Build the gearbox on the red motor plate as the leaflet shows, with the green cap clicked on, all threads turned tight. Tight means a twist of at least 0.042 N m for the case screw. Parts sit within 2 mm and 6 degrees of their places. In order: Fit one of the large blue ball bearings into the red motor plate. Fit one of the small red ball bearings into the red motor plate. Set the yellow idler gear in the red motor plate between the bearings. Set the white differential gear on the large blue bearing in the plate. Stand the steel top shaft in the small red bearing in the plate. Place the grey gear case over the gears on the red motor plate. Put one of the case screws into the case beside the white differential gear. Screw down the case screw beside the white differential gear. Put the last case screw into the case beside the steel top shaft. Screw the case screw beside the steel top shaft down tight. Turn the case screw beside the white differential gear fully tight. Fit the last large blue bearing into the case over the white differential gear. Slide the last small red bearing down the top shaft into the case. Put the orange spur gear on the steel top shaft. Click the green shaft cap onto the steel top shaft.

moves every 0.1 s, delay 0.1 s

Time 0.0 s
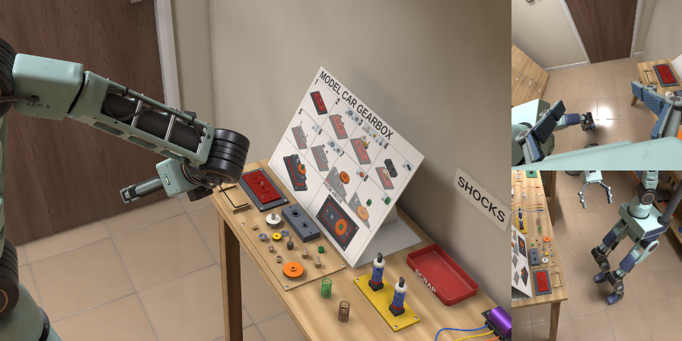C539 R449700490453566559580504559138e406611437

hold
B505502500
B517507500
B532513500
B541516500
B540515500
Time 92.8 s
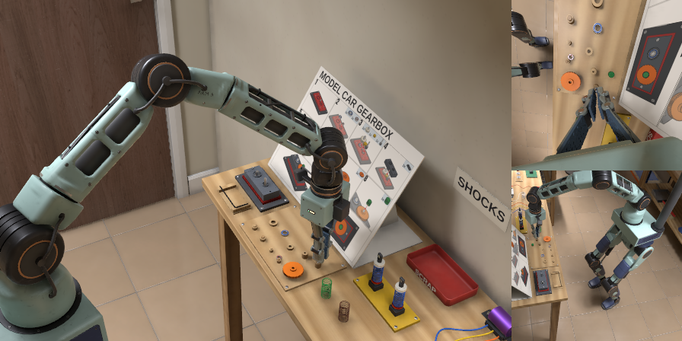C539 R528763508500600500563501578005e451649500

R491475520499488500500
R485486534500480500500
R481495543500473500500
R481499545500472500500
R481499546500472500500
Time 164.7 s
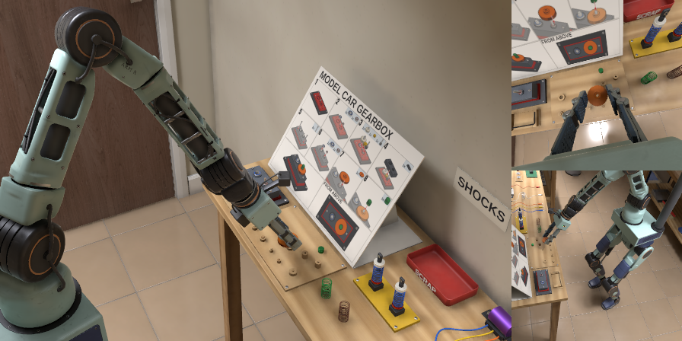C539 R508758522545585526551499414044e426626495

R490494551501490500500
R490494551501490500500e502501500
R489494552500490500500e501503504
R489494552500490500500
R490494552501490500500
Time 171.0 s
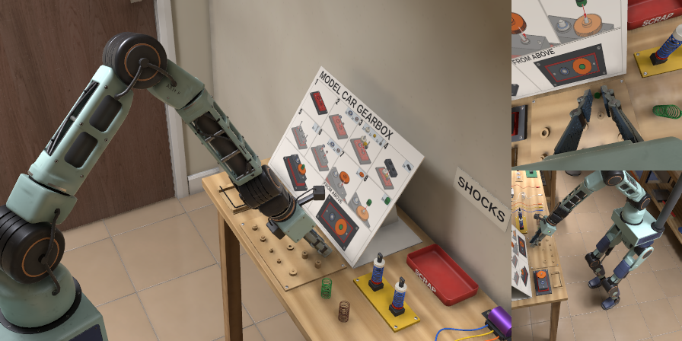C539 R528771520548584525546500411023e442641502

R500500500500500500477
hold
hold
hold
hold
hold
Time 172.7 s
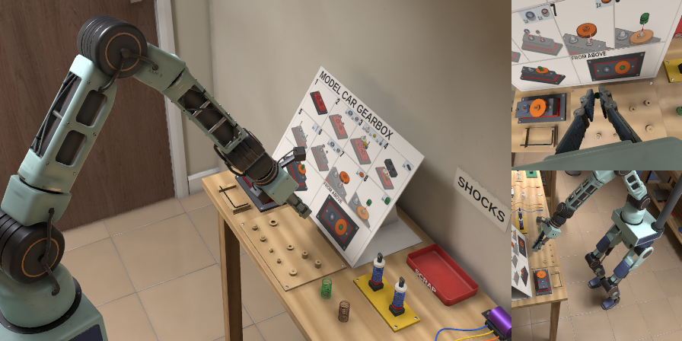C539 R515758542544584532560500420013e434630495

R475491541500491500500
R475492541501491501500
R475492542500491500500
R478496536500492500500
R483502530500494500500
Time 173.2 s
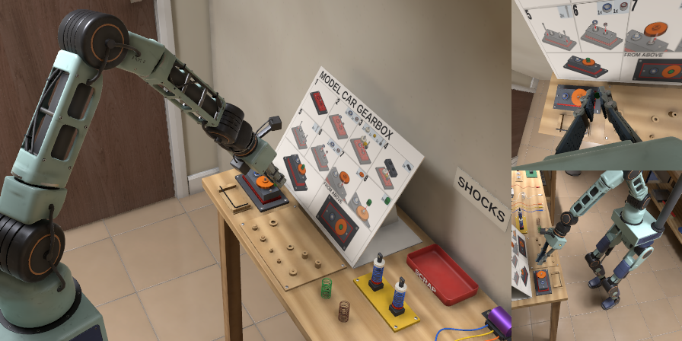C539 R502754564538584539573500431013e424632504

R489507519500496500500
R495509509501498500500
R499508502
hold
hold
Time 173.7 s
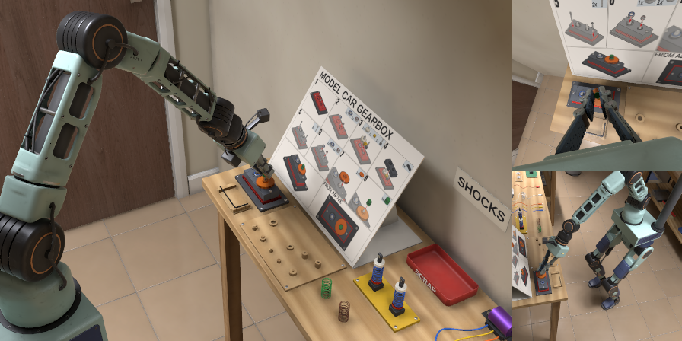C539 R498758571535584542576500435013e426634505

hold
hold
hold
R500503500
R500505500
R500506500
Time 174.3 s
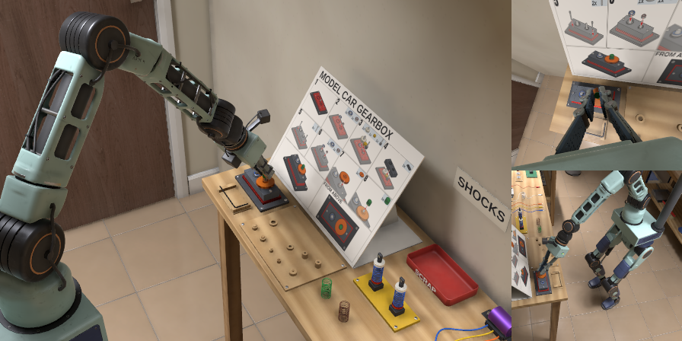C539 R498758571536584542576500435013e427634504

R499505501
R500504500
hold
hold
R500503500
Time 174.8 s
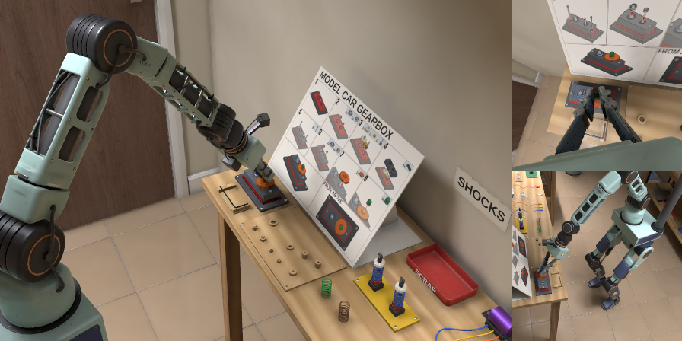C539 R498760571536584542576500435013e429634504

R499505500
R499507499
R499509499
R499511499
R499513499e512505497
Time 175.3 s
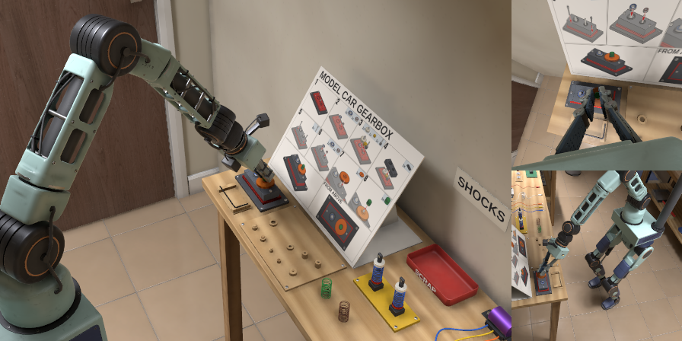C539 R497760571536583542576500435013e432634502

Re511505498
Re506504501
R499508500e499503505
R500504500e493502507
R500502500e492501507
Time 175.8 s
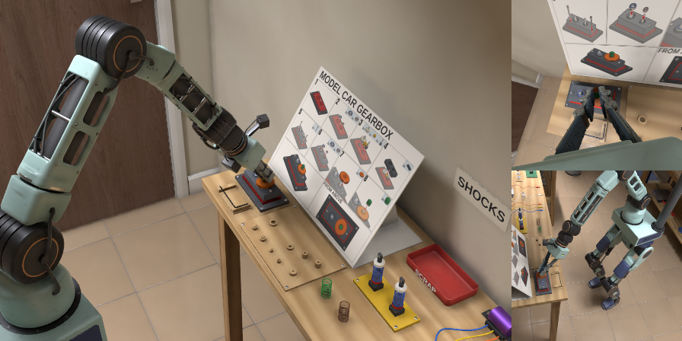C539 R498760571536583542576500435013e433634501

R499501500e493501505
Re496500503
Re498500502
Re499500501
Re500500501
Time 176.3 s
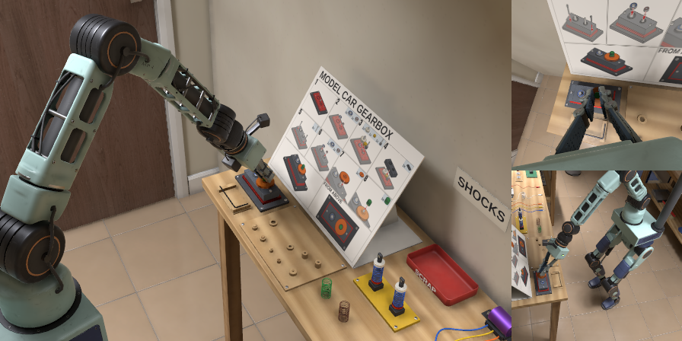C539 R498760571536584542576500435013e431634503

Re500500501
Re500500501
Re499500500
Re499500500
Re500500500
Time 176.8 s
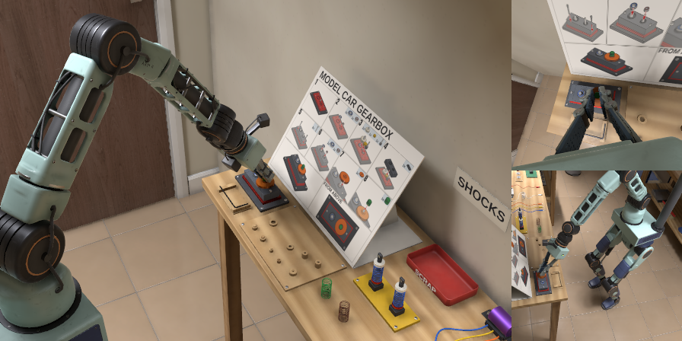C539 R497760571536584542576500435013e431634503

Re500500501
Re499500501
Re499500501
Re499500500
Re500500500
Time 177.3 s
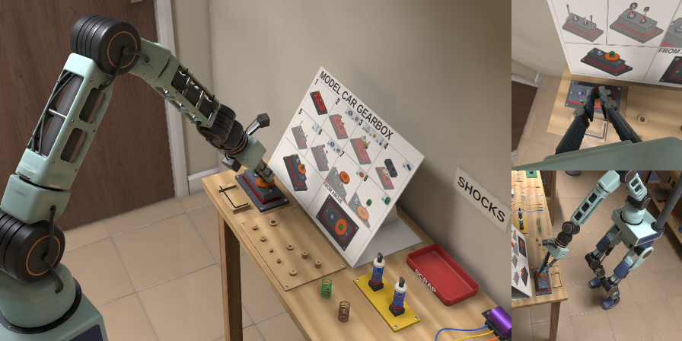C539 R497760571536584542576500435013e431634503

Re500500500
Re500500501
Re499500501
R500500500500500500527
hold
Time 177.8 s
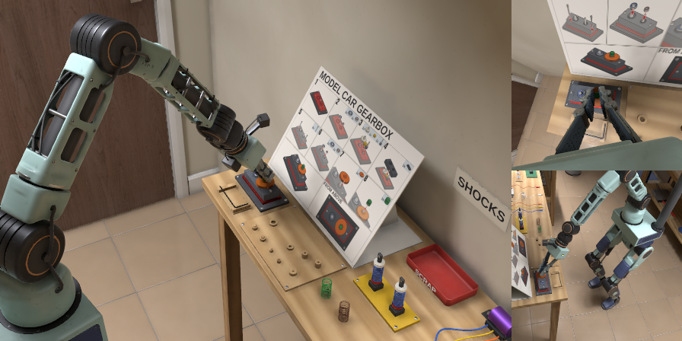C539 R497760571536584542576500435013e431634503

R500499500
hold
R500498500
R500493499
R499487499
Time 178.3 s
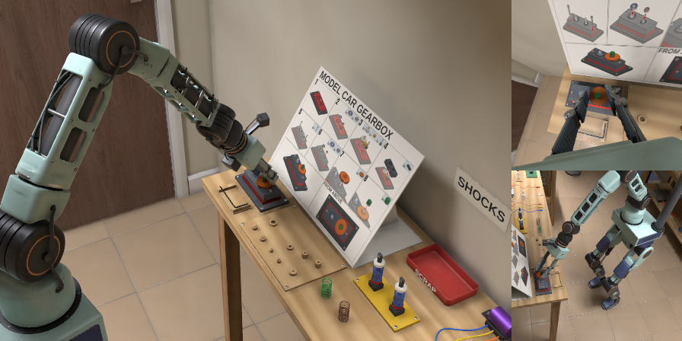C539 R497760571536584542576500435040e429634503

R494479495499500500500
R488474488
R480472481500500500500
R474475475
R474478476
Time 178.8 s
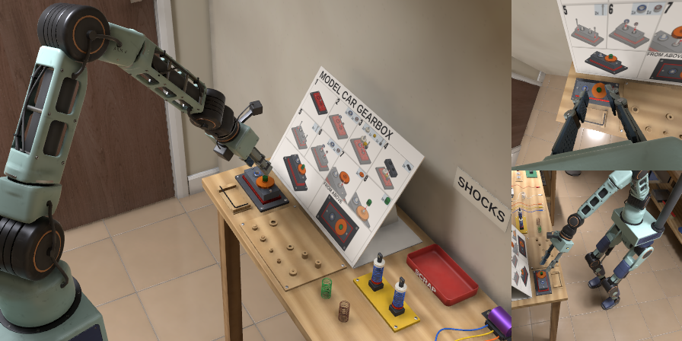C539 R489745563536584542576500435040e416624496

R476482479
R483488484
R491493490
R496498496
hold
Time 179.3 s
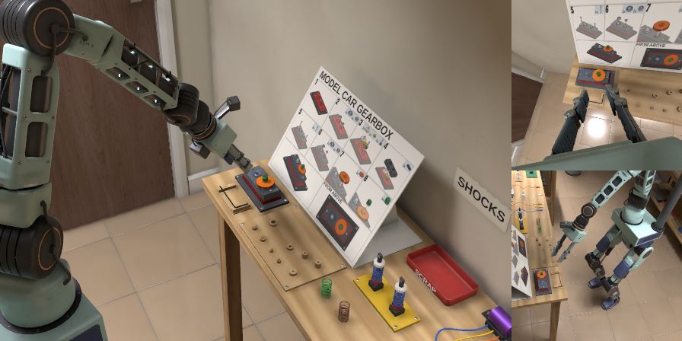C539 R482739556536584542576500435040e408617488

hold
hold
hold
hold
hold
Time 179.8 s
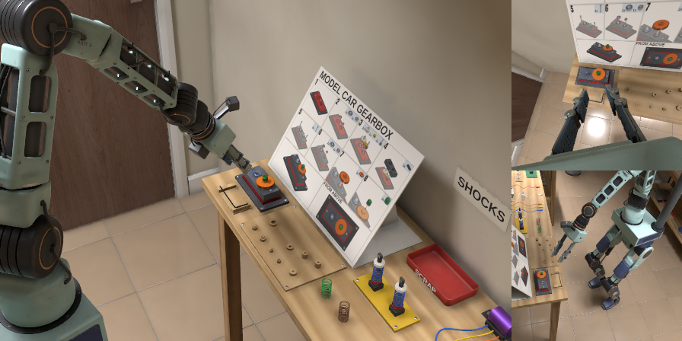C539 R481739556536584542576500435040e408617488

hold
hold
hold
hold
hold
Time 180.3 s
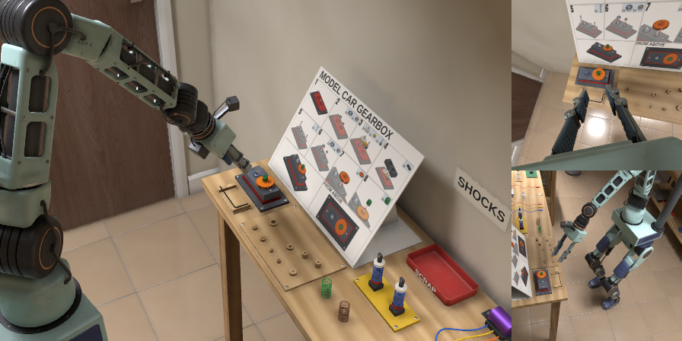C539 R481739556536584542576500435040e408618488

done
